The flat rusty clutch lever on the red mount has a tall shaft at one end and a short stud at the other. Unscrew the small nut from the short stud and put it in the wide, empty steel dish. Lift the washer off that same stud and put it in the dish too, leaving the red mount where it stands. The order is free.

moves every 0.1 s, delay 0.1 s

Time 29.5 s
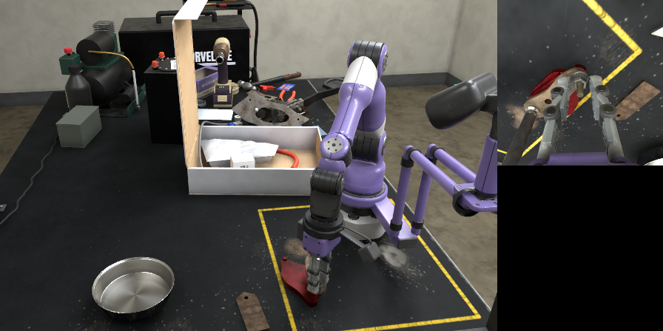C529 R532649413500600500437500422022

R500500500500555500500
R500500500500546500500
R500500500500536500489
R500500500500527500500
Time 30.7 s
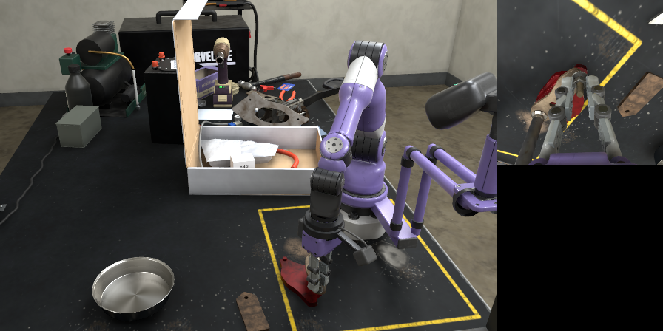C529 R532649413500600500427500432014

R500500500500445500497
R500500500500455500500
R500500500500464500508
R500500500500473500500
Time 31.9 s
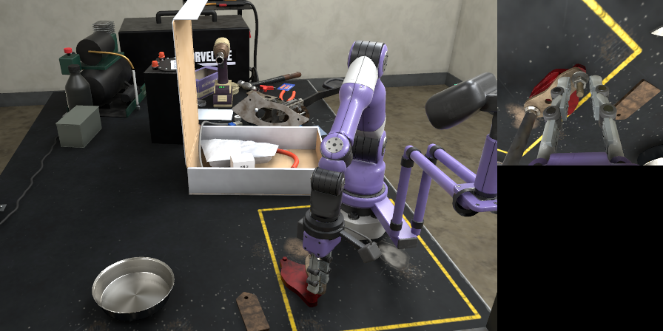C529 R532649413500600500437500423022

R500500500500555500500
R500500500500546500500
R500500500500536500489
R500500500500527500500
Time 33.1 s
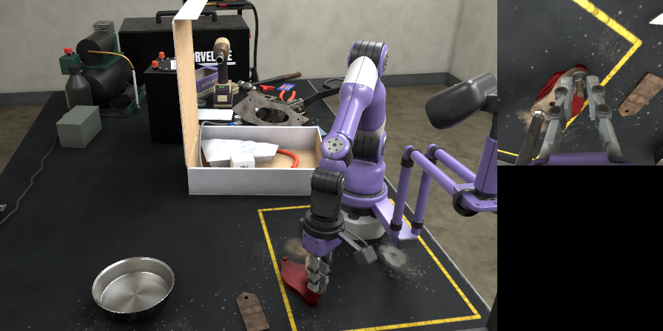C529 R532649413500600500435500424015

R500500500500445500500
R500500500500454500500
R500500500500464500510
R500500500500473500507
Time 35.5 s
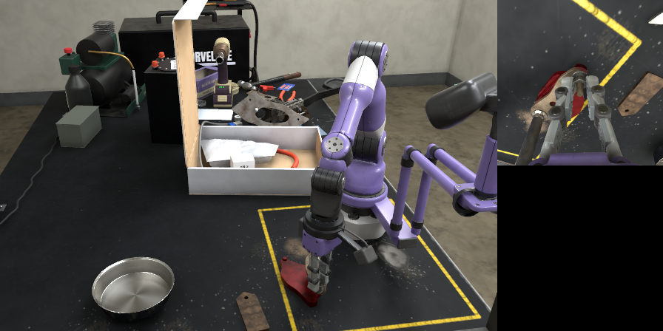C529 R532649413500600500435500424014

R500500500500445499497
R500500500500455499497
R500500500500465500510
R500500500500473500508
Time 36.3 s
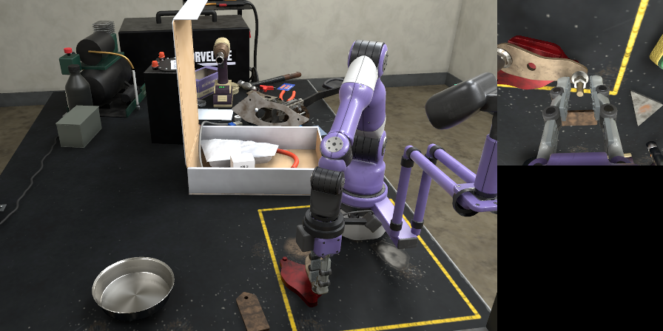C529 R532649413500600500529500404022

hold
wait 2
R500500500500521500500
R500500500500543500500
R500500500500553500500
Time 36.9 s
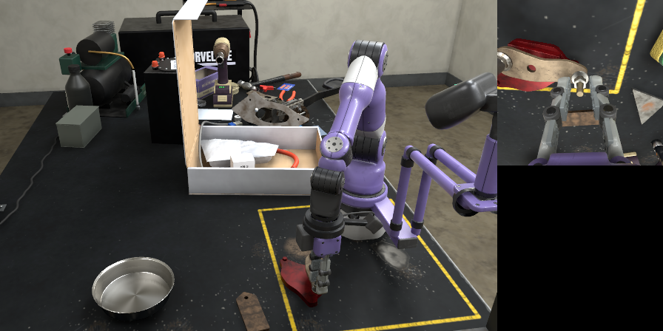C529 R532649413500600500516500401022

R500500500500557500500
R500500500500559500500
R500500500500559500500
R500500500500557500500
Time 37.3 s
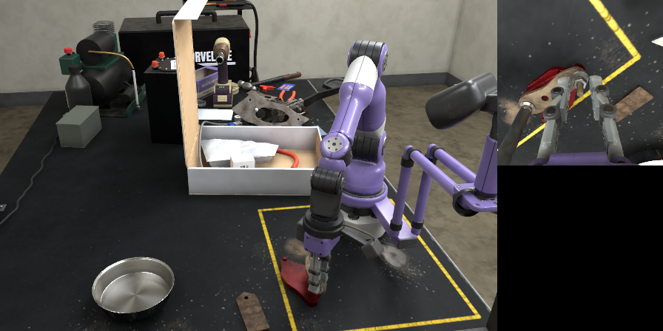C529 R532649413500600500437500423022

R500500500500554500500
R500500500500546500500
R500500500500536500489
R500500500500527500500
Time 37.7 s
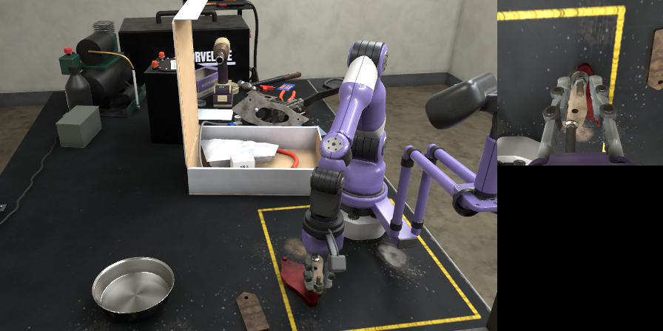C529 R532649413500600500400500492022

R500500500500516500500
R500500500500489500500
R500500500500463500500
R500500500500448500500
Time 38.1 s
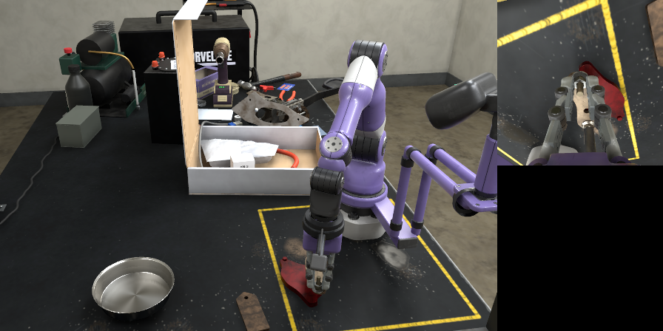C529 R532649413500600500400500508014

R500500500500443500497
R500500500500442500497
R500500500500442500497
R500500500500442500497
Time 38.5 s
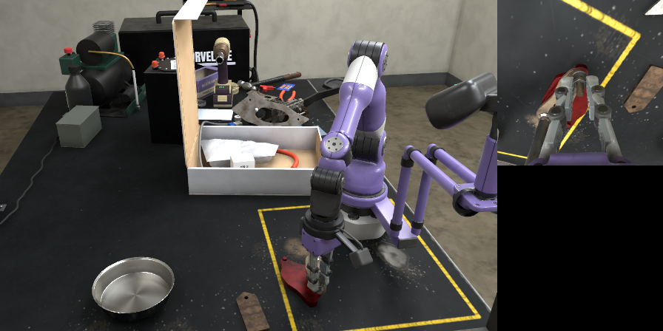C529 R532649413500600500427500432014

R500500500500445500497
R500500500500454500497
R500500500500464500508
R500500500500473500500
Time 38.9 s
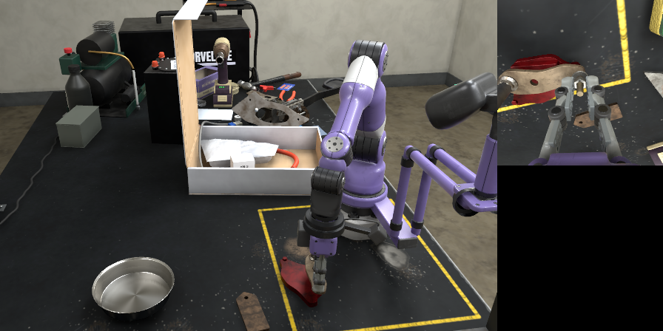C529 R533648413500600500498500400014

R500500500500484500500
R500500500500511500500
R500500500500538500500
R500500500500551500500
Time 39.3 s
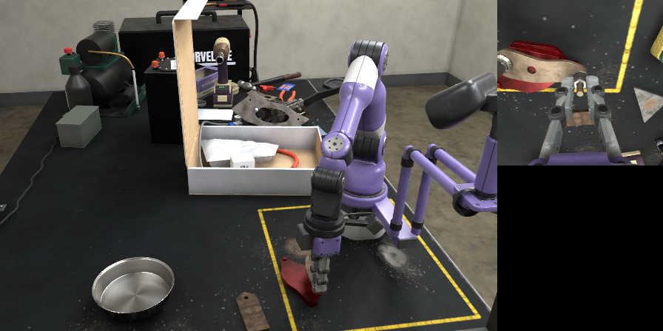C529 R533648413500600500515500401014

R500500500500556500500
R500500500500559500500
R500500500500559500500
R499500500500557500500
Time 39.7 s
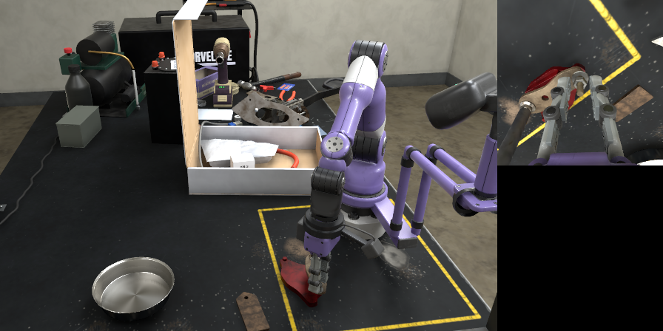C529 R533648413500600500437500423022

R499500500500555500500
R500500500500546500500
R500500500500536500489
R500500500500526500500
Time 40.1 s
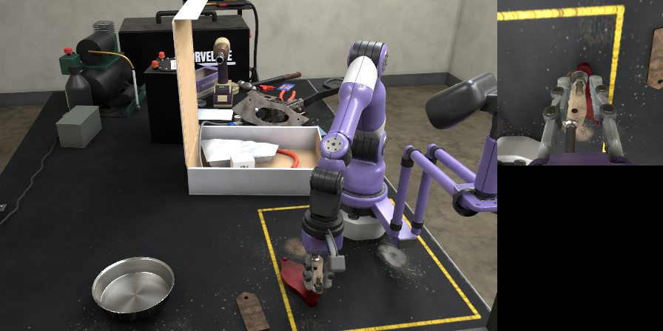C529 R532648413500600500401500485022

R500500500500516500500
R500500500500490500500
R500500500500462500500
R500500500500448500500
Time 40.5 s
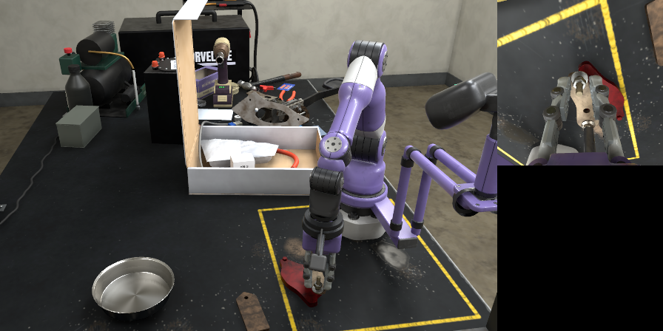C529 R532649413500600500401500515022

R500500500500443500500
R500500500500442500500
R500500500500442500495
R500500500500442500500
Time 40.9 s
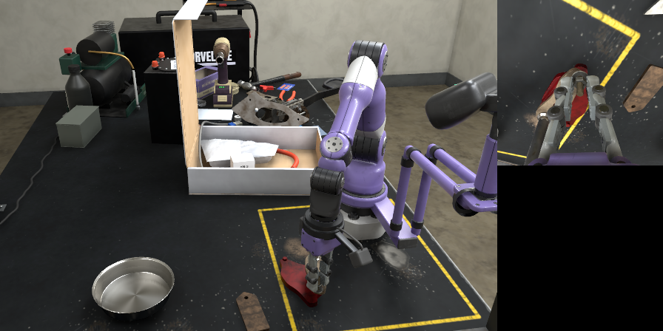C529 R532648413500600500420500440015

R500500500500445500500
R500500500500454500500
R500500500500464499510
R500500500500473499507
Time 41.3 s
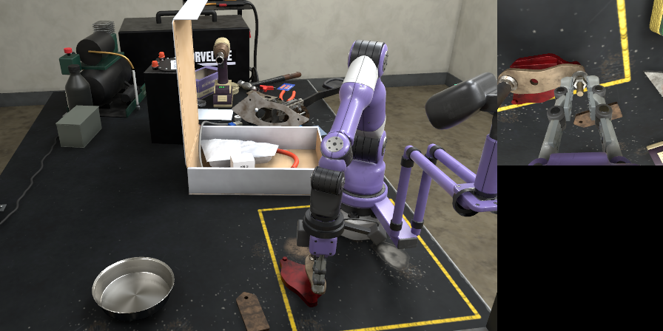C529 R532648413500600500499500400015

R500500500500484500500
R500500500500511500500
R500500500500538500500
R500500500500552500500
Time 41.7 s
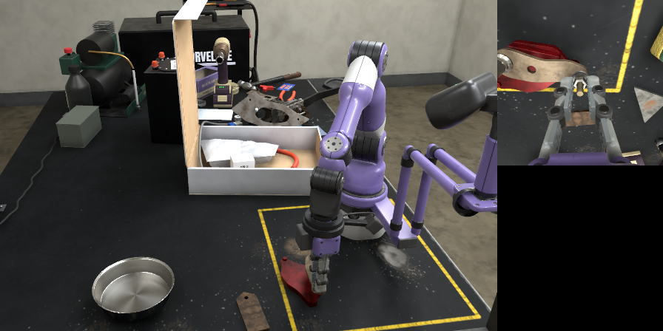C529 R532648413500600500522500402015

R500500500500557500500
R500500500500558500500
R500500500500558500500
R500500500500557500500
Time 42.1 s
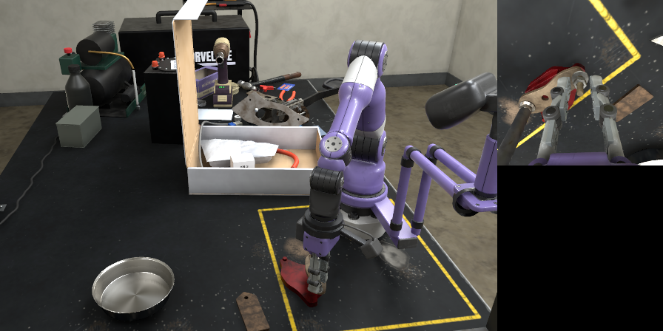C529 R532648413500600500436500423022

R500500500500555500500
R500500500500546500500
R500500500500535500489
R500500500500527500500
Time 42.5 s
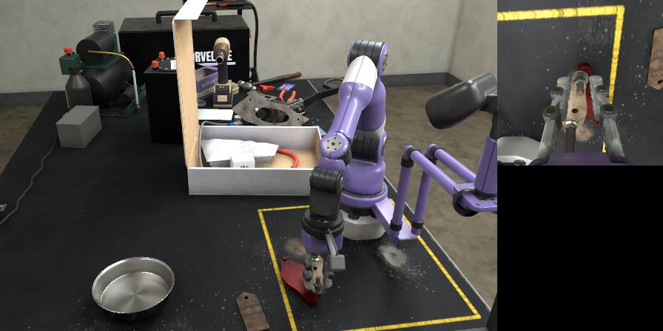C529 R532648413500600500401500485022

R500500500500516500500
R500500500500489500500
R500500500500463500500
R500500500500448500500
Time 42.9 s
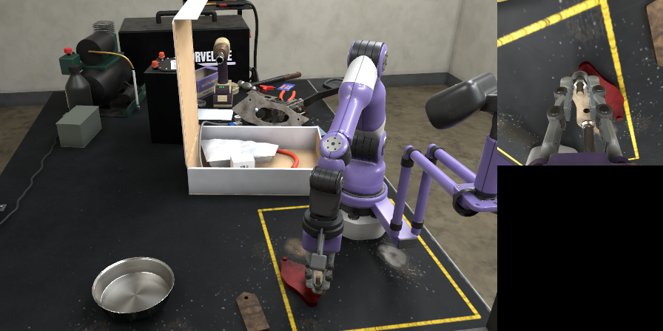C529 R532648413500600500400500509015

R500500500500443500500
R500500500500442500495
R500500500500442500500
R500500500500442500500
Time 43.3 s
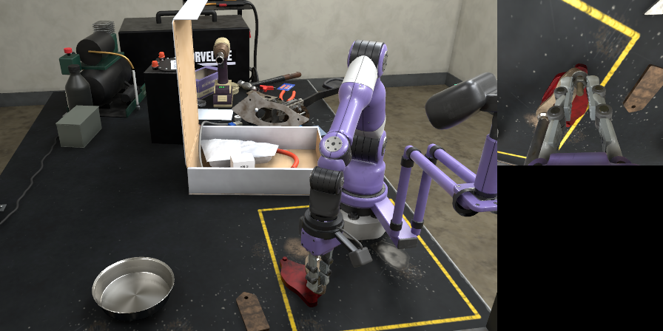C529 R532648413500600500427500432015

R500500500500445500500
R500500500500454500500
R500500500500464500510
R500500500500473500507
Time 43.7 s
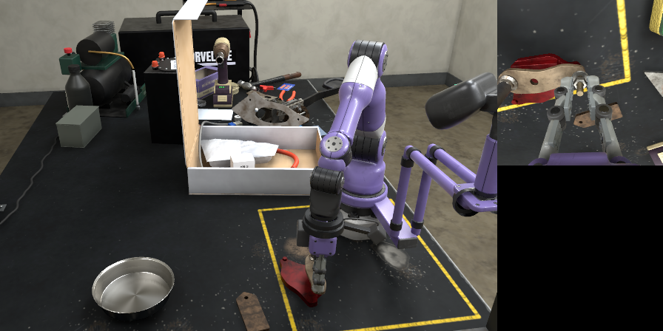C529 R532648413500600500499500400015

R500500500500481500500
R500500500500490500500
hold
hold
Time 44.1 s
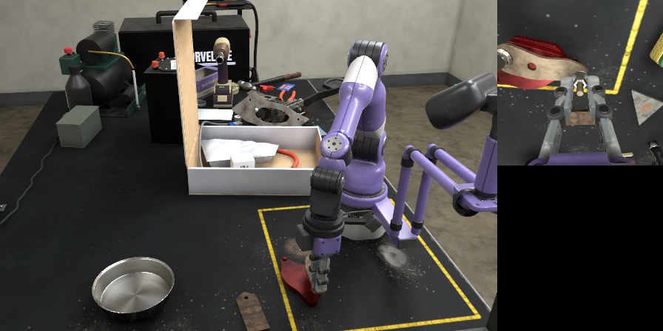C529 R532648413500600500529500404015

R500500500500500500500
hold
hold
R500500500500521500500
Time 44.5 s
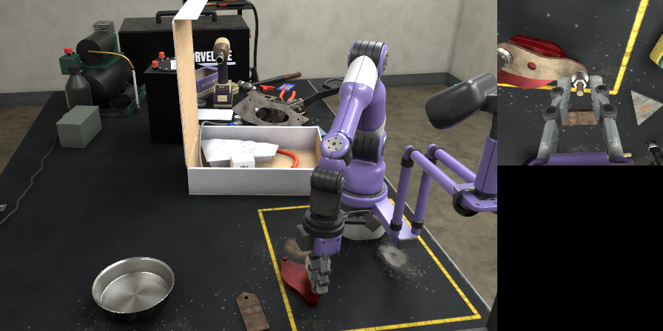C529 R532648413500600500529500404022

R500500500500543500500
R500500500500553500500
R500500500500557500500
R500500500500558500500
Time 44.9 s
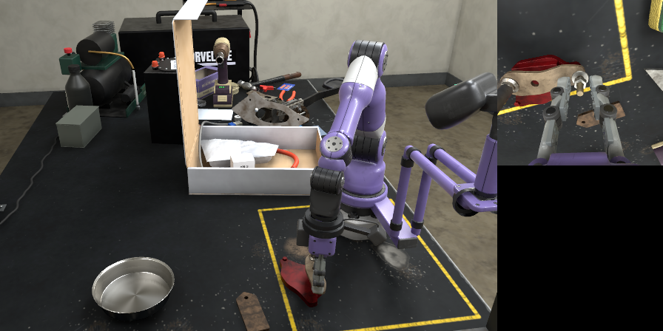C529 R532648413500600500476500403022

R500500500500558500500
R500500500500558500500
R500500500500555500500
R500500500500546501500
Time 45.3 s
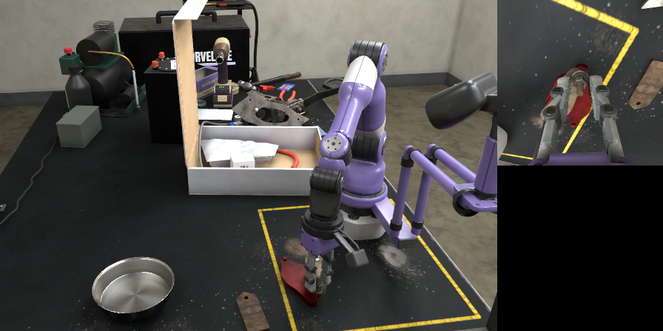C529 R532648413500600500410500457022

R500500500500536501489
R500500500500527500500
R500500500500515500500
R500500500500489500500
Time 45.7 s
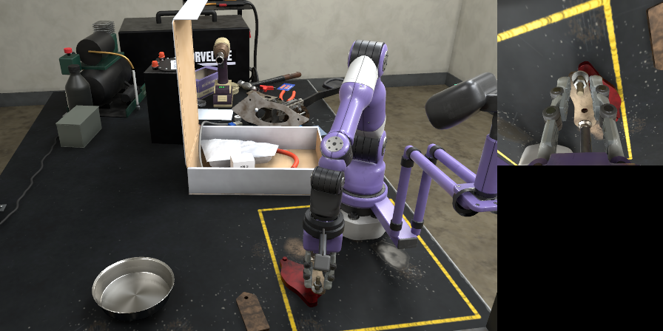C529 R532648413500600500400500510022

R500500500500463500500
R500500500500448500500
R500500500500443500495
R500500500500442500500
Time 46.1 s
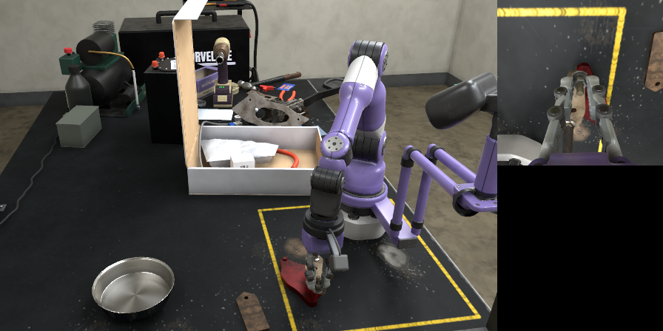C529 R532648413500600500405500470015

R500500500500442500500
R500500500500442500500
R500500500500445500500
R500500500500454500500
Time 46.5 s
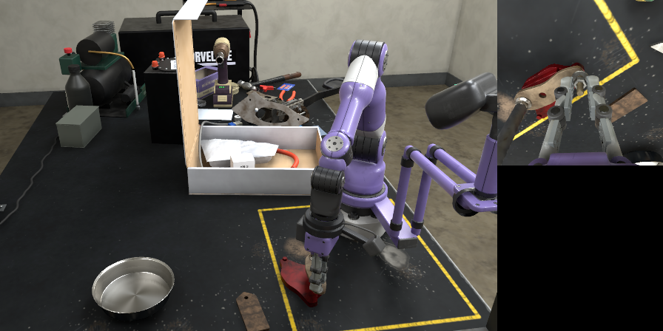C529 R532648413500600500463500407015

R500500500500464500510
R500500500500473500507
R500500500501484500500
R500500500501511500500
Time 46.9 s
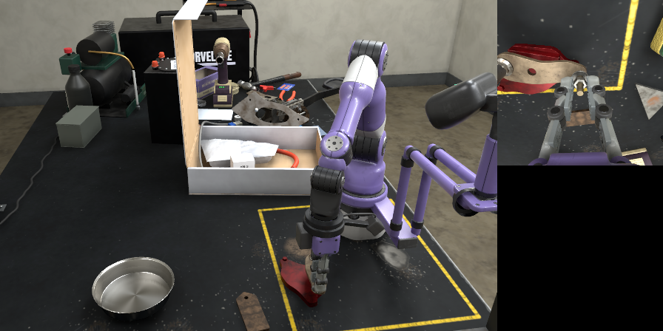C529 R532648413500600500520500402015

R500500500500538500500
R500500500499552500500
R500500500500557500500
R500500500500558500500
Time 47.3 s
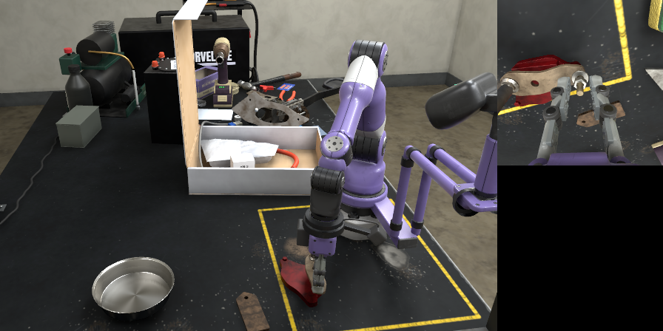C529 R532648413500600500476500403022

R500500500500558500500
R500500500500557500500
R500500500500555500500
R500500500500546500500
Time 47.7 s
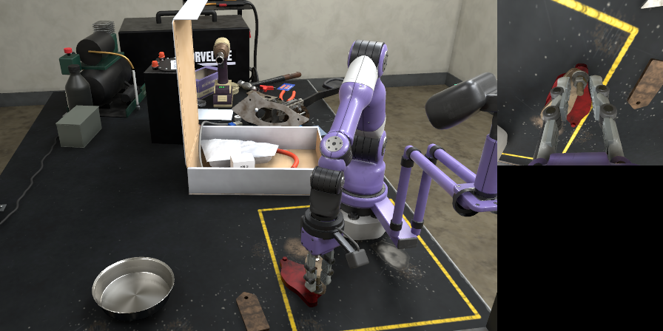C529 R532648413500600500410500457022

R500500500500535500489
R500500500500527500500
R500500500500516500500
R500500500500489500500
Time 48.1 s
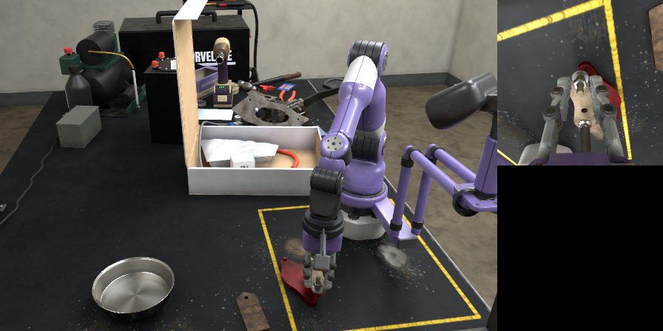C529 R532648413500600500401500513021

R500500500500463500500
R500500500500449500500
R500500500500443500497
R500500500500441500497
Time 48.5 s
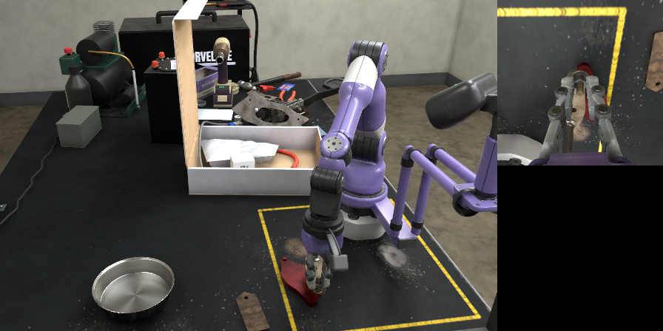C529 R532648413500600500405500470014

R500500500500441500497
R500500500500443500497
R500500500500445500497
R500500500500454500497
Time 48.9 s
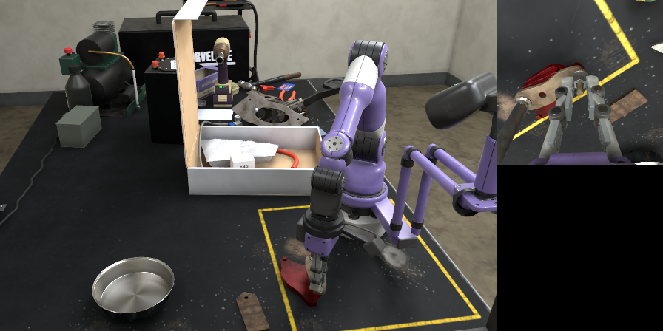C529 R532648413500600500463500407014

R500500500500464499508
R500500500500473499500
R500500500500484500500
R500500500500511500500
